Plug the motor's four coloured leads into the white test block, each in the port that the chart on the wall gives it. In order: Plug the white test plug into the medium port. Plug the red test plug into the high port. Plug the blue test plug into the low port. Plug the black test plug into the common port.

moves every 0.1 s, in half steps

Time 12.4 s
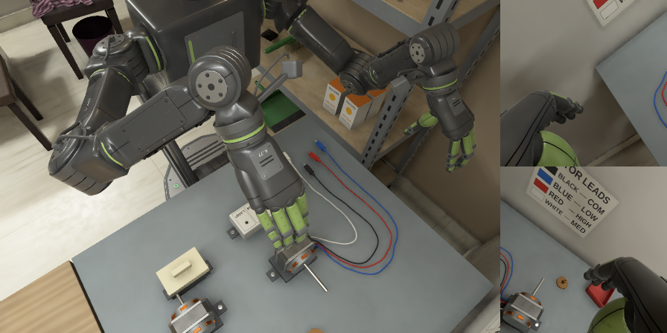C557 R506622310500600501559501419096t515488623i521606624m504606625r487607622l472604602e430617329 L595652358501600500441501581096t515512623i521394624m504394625r487393622l472396602e571661426

R498498502 L498498502
B499496502
B497485506
B495471511
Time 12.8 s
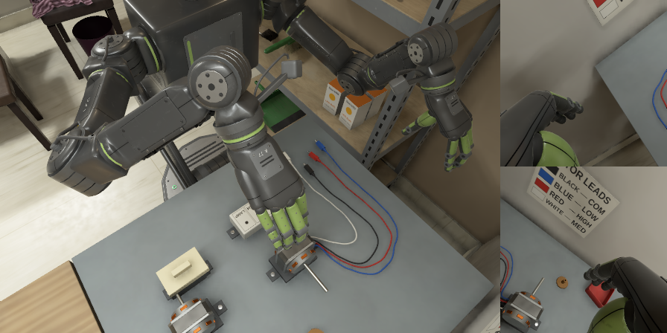C557 R506622310499600501559501420096t515488623i521606624m504606625r487607622l472604602e428617327 L595652359500600500441500580096t515512623i521394624m504394625r487393622l472396602e569661426

B492458516
B490448520
B490443522
L500498502 B490443522
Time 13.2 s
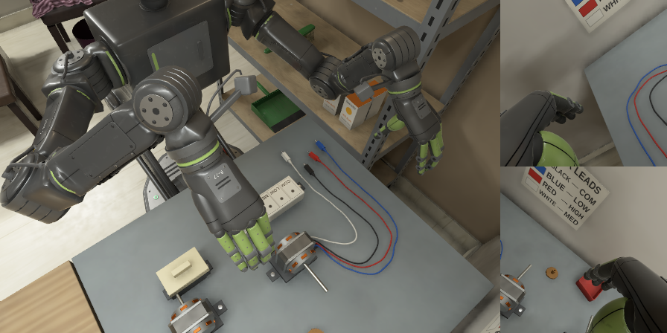C557 R491622301500600501564501423096t515488623i521606624m504606625r487607622l472604602e415617316 L576651356501600500436501577096t515512623i521394624m504394625r487393622l472396602e550661422

B491447521
B492455518
B494467513
B496481508
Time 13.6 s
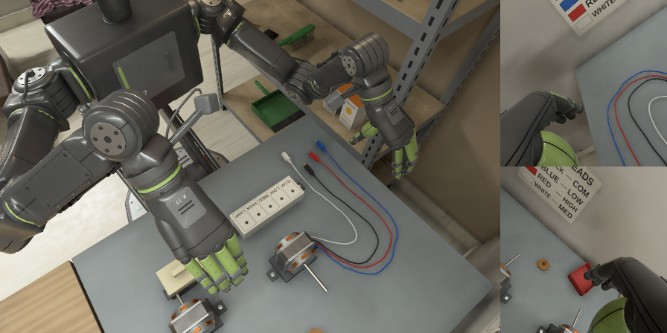C557 R482622294500600501568501427096t515488623i521606624m504606625r487607622l472604602e405617305 L564652353501600500432501573096t515512623i521394624m504394625r487393622l472396602e534662418

hold
hold
hold
hold
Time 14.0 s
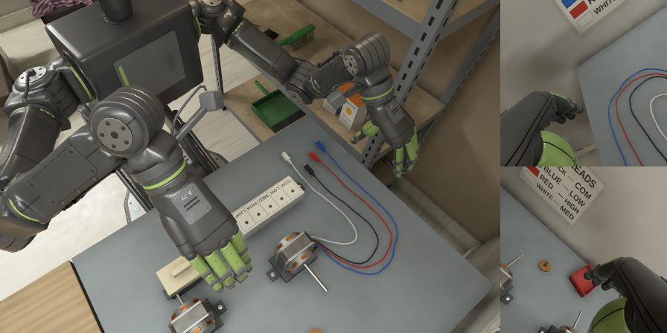C557 R484622296499600501568501427096t515488623i521606624m504606625r487607622l472604602e405617304 L566652354500600500432500573096t515512623i521394624m504394625r487393622l472396602e533662418

hold
hold
hold
hold
